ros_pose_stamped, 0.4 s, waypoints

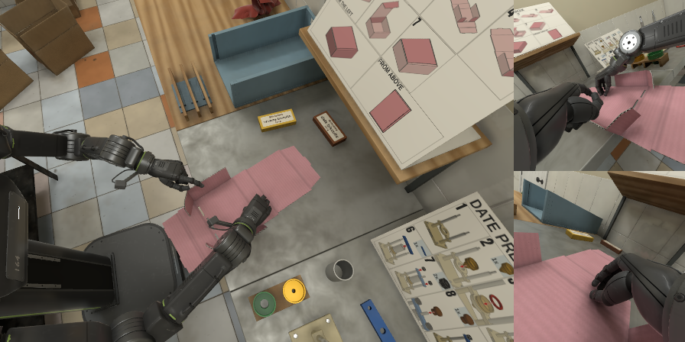R 653 -33 836, 11 44 -89, 84 44 32, 5, tips 12 30 105, 18 48 105, 4 48 105, -10 51 103, -23 50 91. L 469 50 897, 22 -39 -89, -90 28 -34, 0, tips 27 -67 78, 11 -99 97, 5 -34 55, -9 -31 50, -18 -31 46. Base. Camera 601 -276 1641, 11 39 -92, 95 -31 -2
right_pose: {position: {x: 0.6530, y: -0.0329, z: 0.8363}, orientation: {x: -0.480, y: -0.846, z: -0.224, w: 0.059}}
right_gripper: {position: 0.0054}
right_thumb: {thumb_x: 0.0116, thumb_y: 0.0296, thumb_z: 0.1047}
right_index: {index_x: 0.0177, index_y: 0.0477, index_z: 0.1053}
right_middle: {middle_x: 0.0035, middle_y: 0.0476, middle_z: 0.1054}
right_ring: {ring_x: -0.0100, ring_y: 0.0508, ring_z: 0.1031}
right_little: {little_x: -0.0232, little_y: 0.0497, little_z: 0.0915}
left_pose: {position: {x: 0.4694, y: 0.0500, z: 0.8966}, orientation: {x: 0.553, y: -0.801, z: 0.228, w: 0.020}}
left_gripper: {position: 0.0000}
left_thumb: {thumb_x: 0.0267, thumb_y: -0.0674, thumb_z: 0.0781}
left_index: {index_x: 0.0112, index_y: -0.0995, index_z: 0.0969}
left_middle: {middle_x: 0.0046, middle_y: -0.0339, middle_z: 0.0545}
left_ring: {ring_x: -0.0085, ring_y: -0.0313, ring_z: 0.0500}
left_little: {little_x: -0.0182, little_y: -0.0312, little_z: 0.0458}
base: {forward: 0.0000, left: 0.0000, turn_left: 0.000}

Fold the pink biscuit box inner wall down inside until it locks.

right_pose: {position: {x: 0.6414, y: -0.0331, z: 0.8560}, orientation: {x: -0.482, y: -0.845, z: -0.222, w: 0.067}}
right_gripper: {position: 0.0000}
right_thumb: {thumb_x: 0.0098, thumb_y: 0.0333, thumb_z: 0.1039}
right_index: {index_x: 0.0176, index_y: 0.0476, index_z: 0.1053}
right_middle: {middle_x: 0.0035, middle_y: 0.0475, middle_z: 0.1055}
right_ring: {ring_x: -0.0103, ring_y: 0.0451, ring_z: 0.1016}
right_little: {little_x: -0.0232, little_y: 0.0501, little_z: 0.0922}
left_pose: {position: {x: 0.4927, y: 0.0567, z: 0.9016}, orientation: {x: 0.452, y: -0.871, z: 0.190, w: 0.001}}
left_gripper: {position: 0.0401}
left_thumb: {thumb_x: 0.0128, thumb_y: -0.0124, thumb_z: 0.1046}
left_index: {index_x: 0.0171, index_y: -0.0670, index_z: 0.1056}
left_middle: {middle_x: 0.0036, middle_y: -0.0664, middle_z: 0.1055}
left_ring: {ring_x: -0.0105, ring_y: -0.0631, ring_z: 0.1010}
left_little: {little_x: -0.0240, little_y: -0.0652, little_z: 0.0919}
base: {forward: 0.0009, left: 0.0001, turn_left: 0.000}
